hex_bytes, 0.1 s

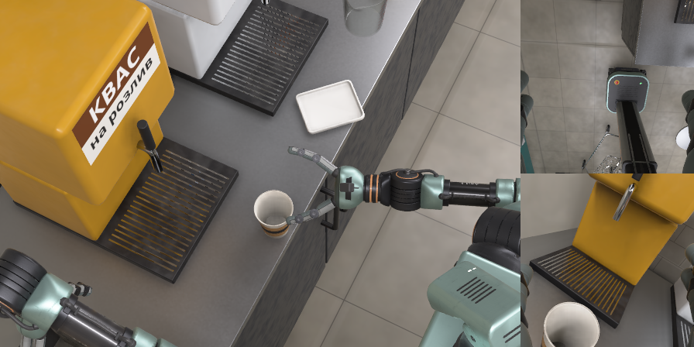R -41 1657 791, -99 6 11, 7 -47 88, 126, tips 0 -75 146, 12 74 147, -12 74 147. L -417 1346 397, 0 100 0, 47 0 88, 126, tips 0 75 145, 12 -74 147, -12 -74 147. Camera 1915, -6 89 44, 100 7 0

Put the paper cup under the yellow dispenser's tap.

74A7B97D279677D8E3000800800800800800800800800800800800800800800800000800800800800800800800800800
